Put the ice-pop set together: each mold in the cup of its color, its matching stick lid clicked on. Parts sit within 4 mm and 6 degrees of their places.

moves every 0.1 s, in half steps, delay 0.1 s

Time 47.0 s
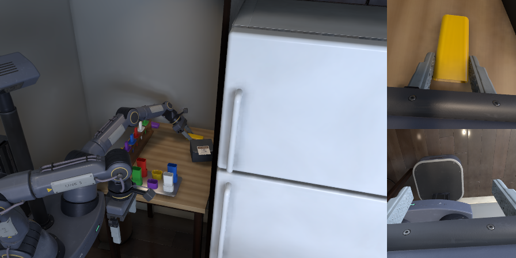C532 R458700424500600500479500402110e383651403 L509778658567573487480500402045e428712603

hold
L496468498
L494436492498498502500
L489408475488494505500
L480406457475492511500
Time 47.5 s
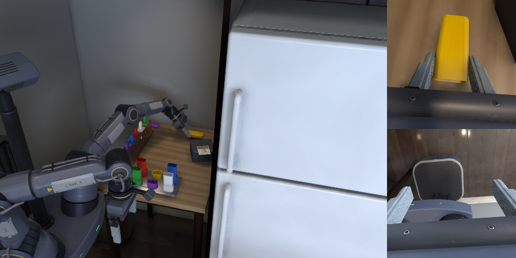C532 R458700424500600500479500402110e383651403 L508767656566574486483496402044e426704602

L471410437463486518500
L464424420457482524500
L460440412455478528500
L458450410452478532500
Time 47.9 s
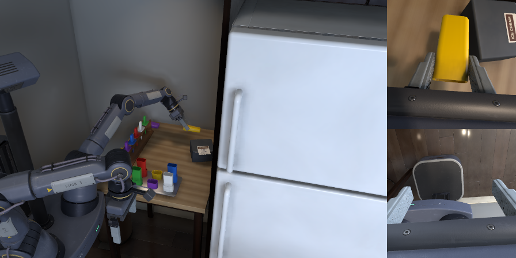C532 R458701424500600500479500402110e383651403 L503752644559577474495471404044e424692597

L456462410454478536500
L456468408456476538500
L456474408460476540500
L454478408462476542500
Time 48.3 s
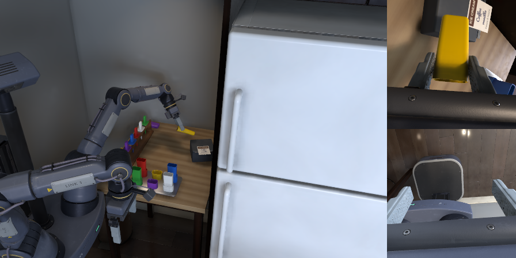C532 R458701424500600500479500402110e383651403 L494745625545579458522445420044e422680590

L454484408466476546500
L454488408468476549500
L456490410472478549500
L456492412474478549500
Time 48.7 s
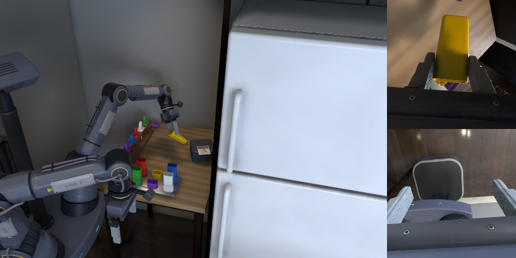C532 R458701424500600500479500402110e383651403 L485742606527579445554440441044e421671583

L454496412477478553500
L454500414481478553500
L454504414485480555500
L456508414489480556500
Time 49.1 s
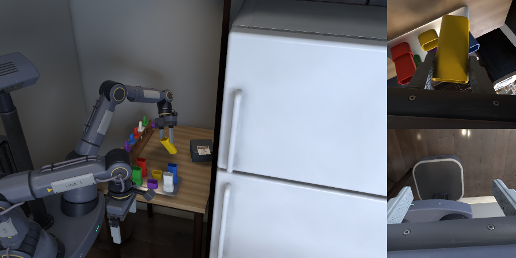C532 R458701424500600500479500402110e383651403 L476742588507577436582459460044e420666576

L456516416493480556500
L458524420495482554500
L465532438498486542500
L478534461501492528500
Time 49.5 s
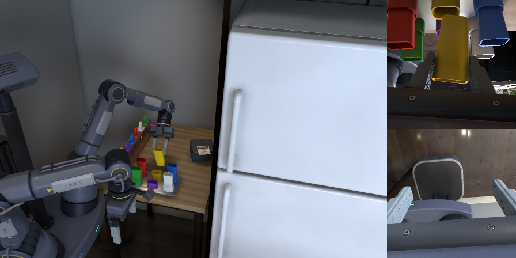C532 R458701424500600500479500402110e383651403 L467747570485572432597496475044e422663571

L487524479501496514500
L494508494500498504500
hold
L498498500
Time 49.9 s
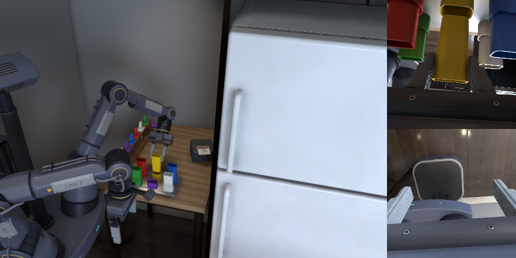C532 R458701424500600500479500402110e383651403 L466750567482571432597502477044e423663571

L500500498
L500510498
L498522500
L498532502
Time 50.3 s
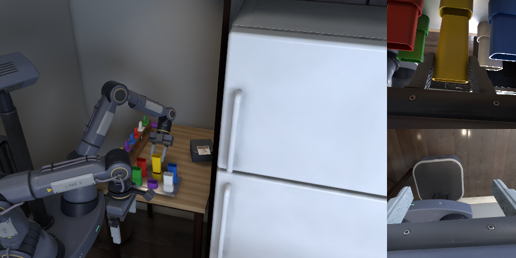C532 R458701424500600500479500402110e383651403 L466752567482571432597502477044e424664572

L498534500
L498532498
L498526500
L498520500502498500500
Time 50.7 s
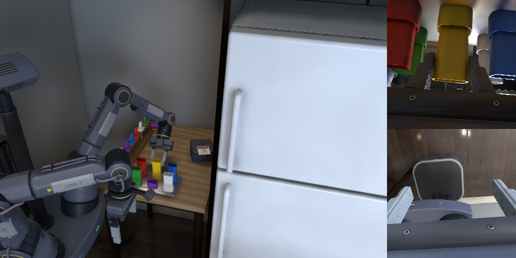C532 R458701424500600500479500402110e383651403 L466760567482571431597502477044e427667574

L498514500
hold
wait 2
L498500498500500500511
hold
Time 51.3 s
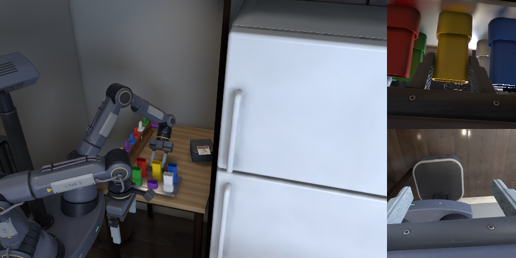C532 R458701424500600500479500402110e383651403 L466761567483571432597502478044e428668574

hold
hold
hold
hold
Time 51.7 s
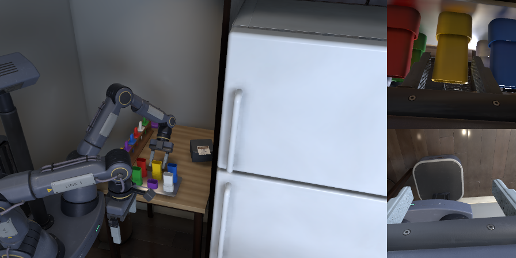C532 R458701424500600500479500402110e383651403 L466761567483571432597502478055e428668574

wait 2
L498468500
L494438504502500498478
L481422521510502496500
L464426542520502495500
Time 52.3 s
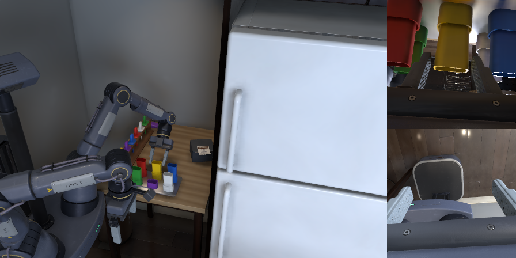C532 R458701424500600500479500402110e383651403 L466755568483571432597502478055e425665572

L447444566530500491500
L434464585537500490500
L428480591539502490500
L427488595543500490500
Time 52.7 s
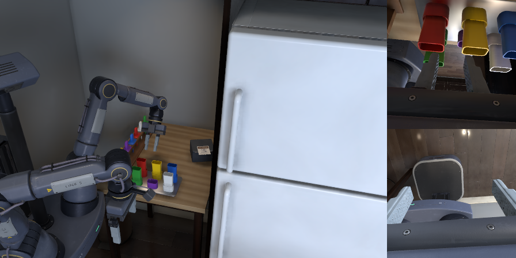C532 R458700424500600500479500402110e383651403 L454743583488586450597501478033e408655565

L427494595543500490500
L427498595543500490500
L430502593541502490500
L432506591541502490500
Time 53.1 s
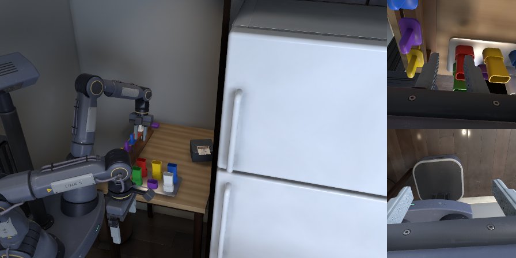C532 R458701424500600500479500402110e383651403 L439742603495598479597500478033e398650559

L447514572532500492500
L459518552524500495500
L479512527512500497500
L490504510
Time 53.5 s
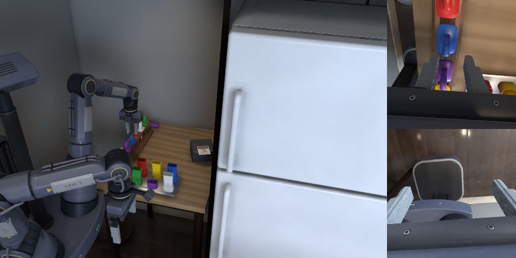C532 R458700424500600500479500402110e383651403 L430745616500600498597500477033e395649557

hold
hold
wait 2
L500500498
hold
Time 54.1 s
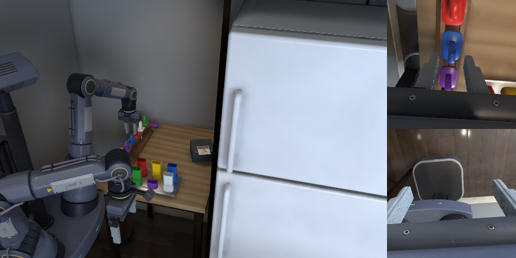C532 R458701424500600500479500402110e383651403 L429746617500600500597500477033e395649557

L500500500
hold
hold
hold
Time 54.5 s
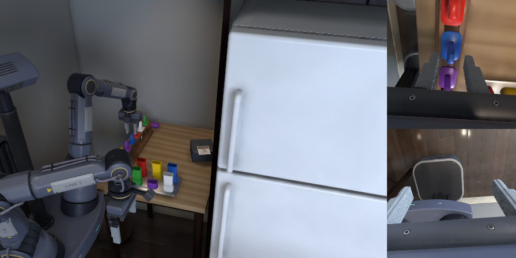C532 R458701424500600500479500402110e383651403 L429746617500600500597500477033e395649558

L498514498
L496530498
L496538498
L498534500
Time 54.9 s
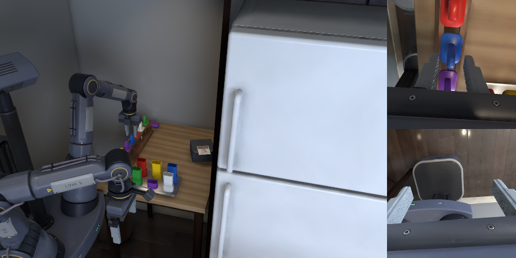C532 R458701424500600500479500402110e383651403 L429751617500600500597500477033e397650559

L498534500
L498530500500500502473
L498520498
hold
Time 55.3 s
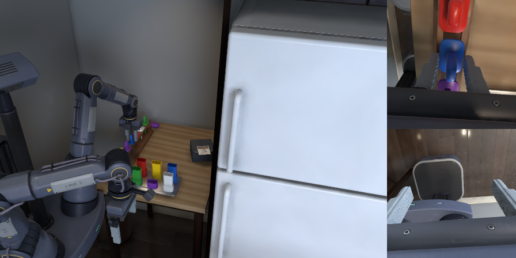C532 R458701424500600500479500402110e383651403 L429757617499600500597501477033e400651561

hold
L498498500
hold
hold
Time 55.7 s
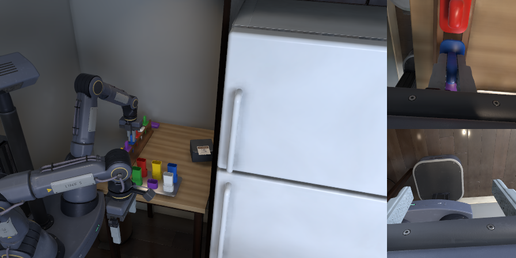C532 R458701424500600500479500402110e383651403 L429758617499600500597501477011e400652562

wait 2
L498470500
L498438498
L498412498
L502404494500504498500
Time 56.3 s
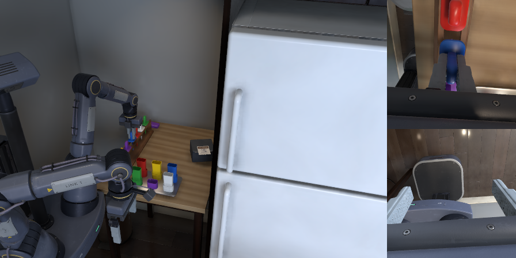C532 R458701424500600500479500402110e383651403 L429751617499600500597501477011e397650559

L523414473500520500500
L548434450500540500500
L563456437500552500500
L567470431500556500500
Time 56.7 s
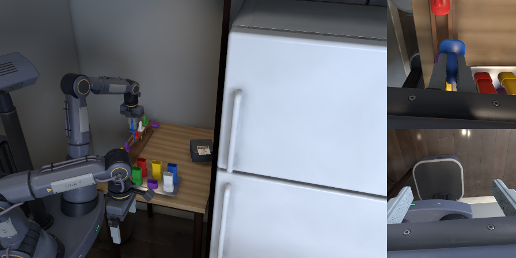C532 R458701424500600500479500402110e383651403 L434734612500600500593500463011e389648554

L572482427500558500500
L572486427500560500500
L569490429500558500500
L571492429500558500500
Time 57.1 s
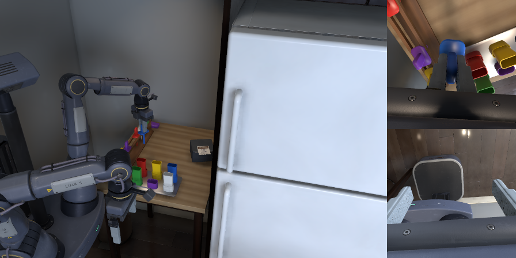C532 R458701424500600500479500402110e383651403 L449729597500600501570501428011e388648554

L571494429498558500500
L569496431498558500500
L569498431500558500500
L571502429500560500500
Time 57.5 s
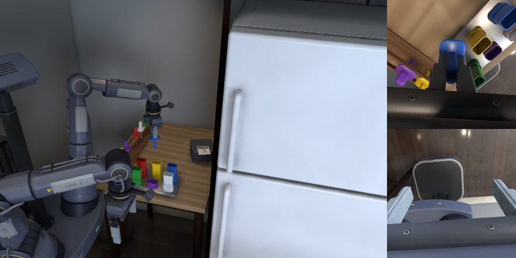C532 R458701424500600500479500402110e383651403 L465728583500600501534501406011e393649557

L569504431500556500500
L563508435500552500500
L553512446500544498500
L538514460500534498500
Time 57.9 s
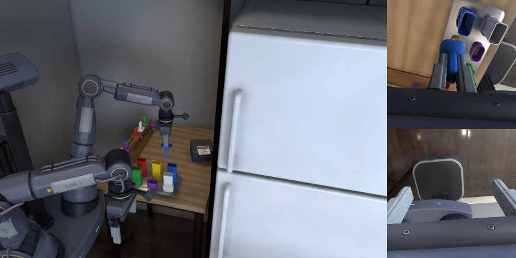C532 R458701424500600500479500402110e383651403 L481730567499600501488501401011e407652560

L519510479
L504504492500506500500
L498498500
hold
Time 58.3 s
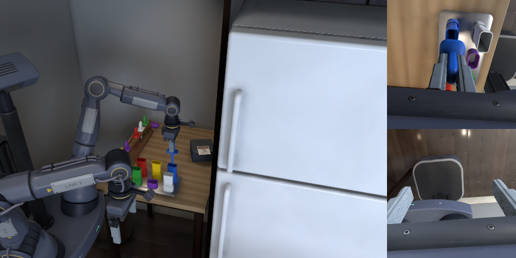C532 R458701424500600500479500402110e383651403 L485732563500600501477501403011e410653560

L498502500
L498524500
L498548502498498498500
L498562502e517510513
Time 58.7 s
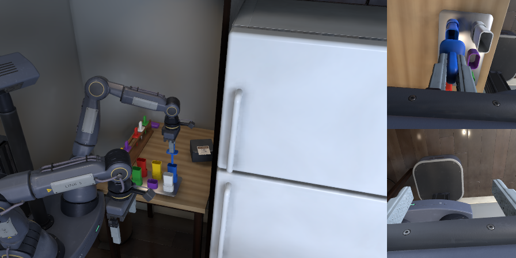C532 R458701424500600500479500402110e383651403 L485735563500600501477501403011e411653560

L498566500
L498556500
L498540500
L496528500
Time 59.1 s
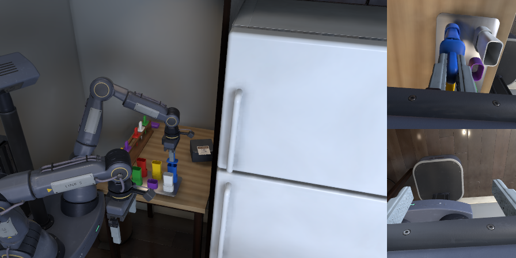C532 R458701424500600500479500402110e383651403 L485747563500600500478500402011e414655562

L498518500
L498514500
L498512500
L498514500
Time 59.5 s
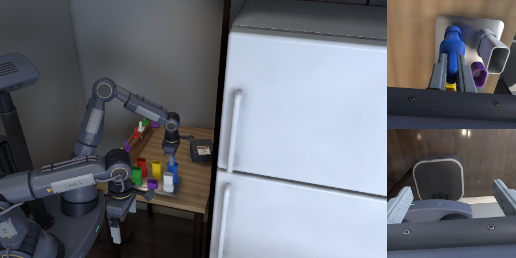C532 R458700424500600500479500402110e383651403 L485752563500600500478500402011e416656563

L498518500
hold
L496518500500500502500
hold
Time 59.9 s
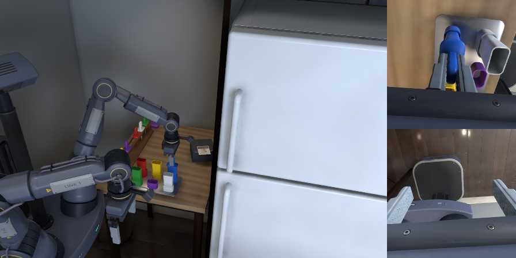C532 R458701423500600500479500402110e383651403 L485752563500600501478501402011e417656563

hold
L498508500500500500521
L498502500
L498500500
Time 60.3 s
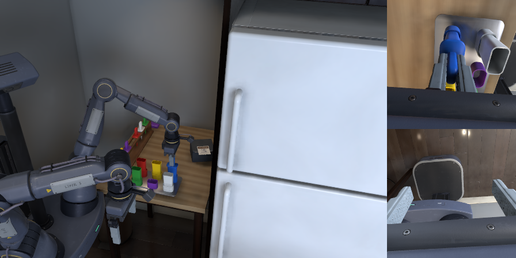C532 R458701423500600500479500402110e383651403 L485752563500600501478501402017e417656563

hold
hold
hold
hold
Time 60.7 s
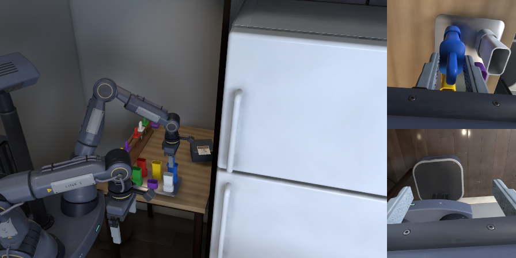C532 R458700424500600500479500402110e383651403 L485752563500600501478501402032e416656563

L498498500
hold
hold
L496498502
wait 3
L498470498
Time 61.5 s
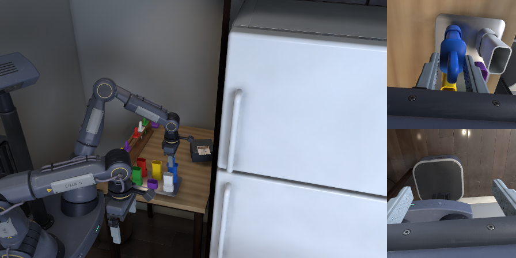C532 R458700424500600500479500402110e383651403 L485752564500600501478501402032e416656563

L496442502500498500500
L483426519500488500500
L466432540498474502500
L449446562498460504500
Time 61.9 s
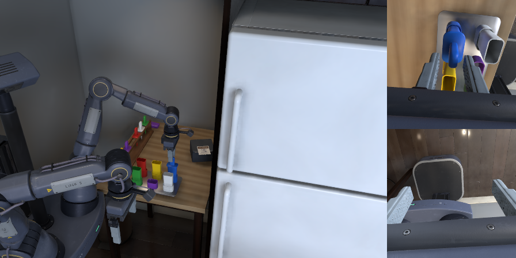C532 R458701424500600500479500402110e383651403 L484743565500600501481501402032e411654562

L438466575496452504500
L434482583496446504500
L432488587498444502500
L434492585500446502500
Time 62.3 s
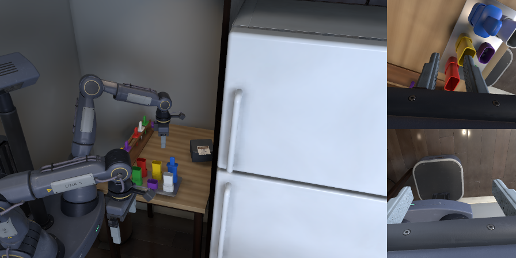C532 R458700424500600500479500402110e383651403 L470734582498600497519498402032e400651560

L432494585500446502500
L432498585500444502500
L432502585500444502500
L434506583502446502500
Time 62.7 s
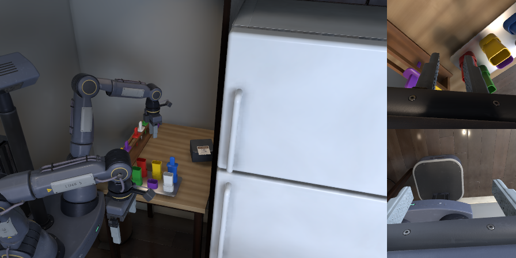C532 R458701424500600500479500402110e383651403 L456734600498600496557497418032e397650559

L434508583502446500500
L434512583504446500500
L432516587504444500500
L438524579506448500500
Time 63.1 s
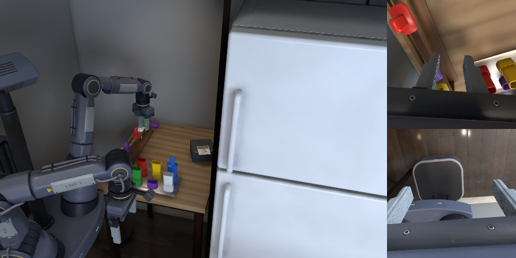C532 R458701424500600500479500402110e383651403 L443736618499600497585499447032e400651561

L442532575506452498500
L457540554504464498500
L472538533504478500500
L485524513
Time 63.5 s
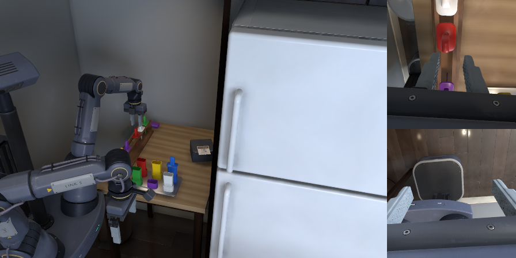C532 R458700424500600500479500402110e383651403 L433742631501600499596499473032e404654565

hold
hold
L498498498500500500500
L500500498
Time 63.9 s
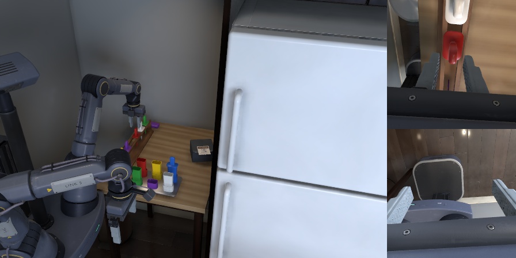C532 R458701424500600500479500402110e383651403 L431746633500600500597500477032e405654567

L500514498
L500528498
L500534498
L498534500
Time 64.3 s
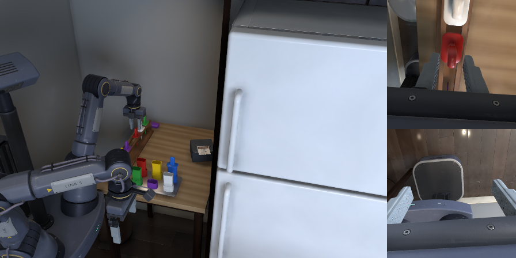C532 R458701424500600500479500402110e383651403 L432751633500600500597500477032e407656568

L498534500
L498530498500498500474
L498520498
hold
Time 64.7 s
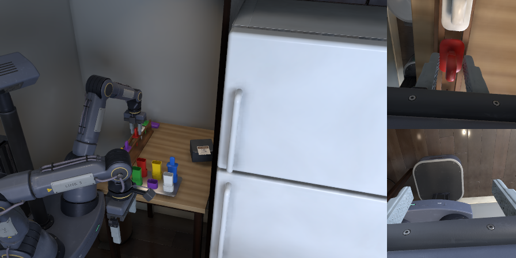C532 R458701424500600500479500402110e383651403 L432757633500600500598500478032e408657570

L496500500
hold
hold
hold
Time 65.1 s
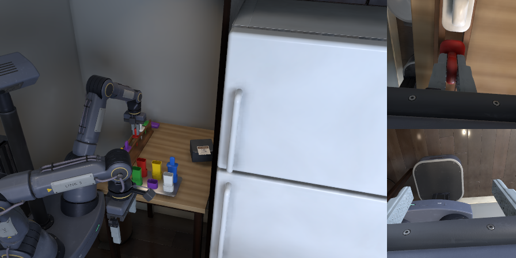C532 R458701424500600500479500402110e383651403 L432757633500600500598500478011e409657571

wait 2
L498470498
L498440498
L498412498500502500500
L498404496500506500500
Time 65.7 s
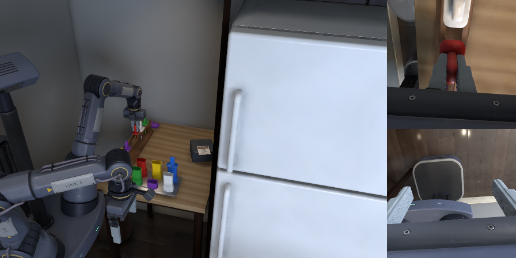C532 R458701424500600500479500402110e383651403 L432747633500600500597500478011e405655567

L503416484500526500500
L508440466500546498500
L516458451498556496500
L521470439498558496500
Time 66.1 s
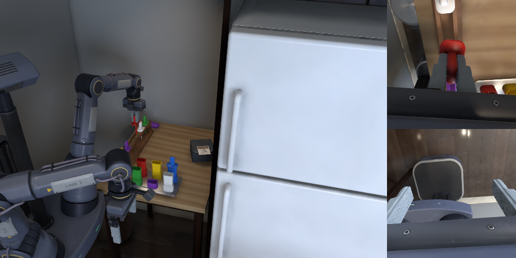C532 R458701424500600500479500402110e383651403 L434733627501600500588499452011e399651561

L525478429496558496500
L528480423498558494500
L526486419498556494500
L524488417498558494500
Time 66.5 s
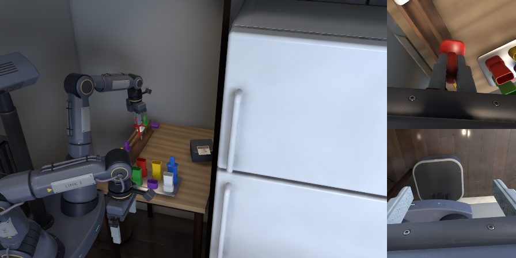C532 R458701424500600500479500402110e383651403 L439729613504600498564496423011e393649556

L524492415500556496500
L522494411502556498500
L518496409502556500500e467498480
L514498409502556500500
